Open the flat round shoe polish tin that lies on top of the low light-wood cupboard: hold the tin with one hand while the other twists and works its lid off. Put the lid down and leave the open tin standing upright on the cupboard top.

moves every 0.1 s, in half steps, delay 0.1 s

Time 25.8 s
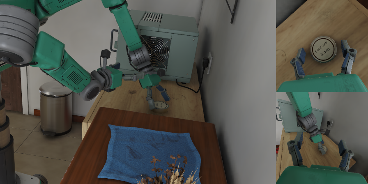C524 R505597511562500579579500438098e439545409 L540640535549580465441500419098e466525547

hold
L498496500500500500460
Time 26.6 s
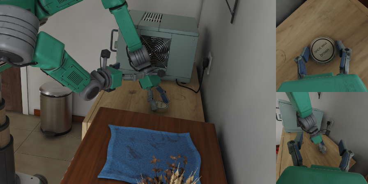C524 R505597511562500579579500438098e439545409 L540640535549580465442500419077e466525547

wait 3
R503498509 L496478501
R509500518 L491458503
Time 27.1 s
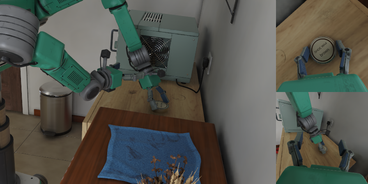C524 R505597511562500579579500438098e439545410 L540640535549580465442500419077e466524547

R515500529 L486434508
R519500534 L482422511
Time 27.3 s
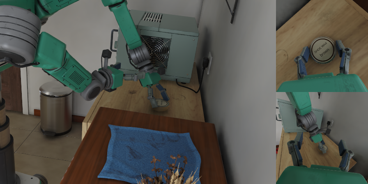C524 R506597513561500579579500439098e440546412 L539635536549580465442500419077e463519549

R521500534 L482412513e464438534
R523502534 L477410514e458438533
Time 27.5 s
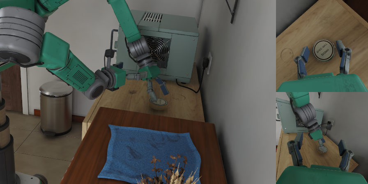C524 R509597517561500579579500439098e442547416 L537626537549580465442500419078e459512553

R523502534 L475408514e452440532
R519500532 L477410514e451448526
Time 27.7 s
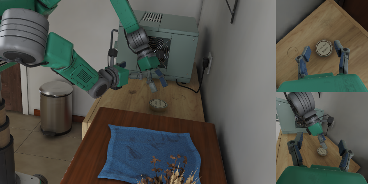C524 R511598520561500579579500439098e443549419 L535617538549580465442500419055e453505556

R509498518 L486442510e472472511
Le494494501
